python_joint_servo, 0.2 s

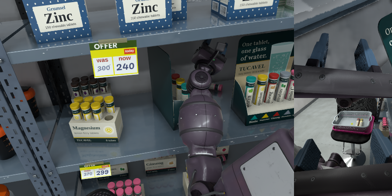R joints 17 41 -40 127 112 -50 107, 328 -21 97, -28 96 -7, 96 28 4, 94. L joints 20 29 3 112 114 -22 72, 627 256 283, 69 -57 45, -27 -77 -58, 50. Torso joints 246. Camera -102 579 555, 85 -8 -52, -14 -99 -8
right.servo_j([0.297, 0.718, -0.705, 2.213, 1.958, -0.874, 1.865])
right.gripper.move(0.094)
left.servo_j([0.356, 0.509, 0.058, 1.948, 1.994, -0.386, 1.249])
left.gripper.move(0.050)
torso.move(0.246)

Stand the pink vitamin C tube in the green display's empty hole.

right.servo_j([0.297, 0.717, -0.704, 2.212, 1.959, -0.874, 1.864])
left.servo_j([0.400, 0.543, 0.028, 1.924, 1.942, -0.415, 1.199])
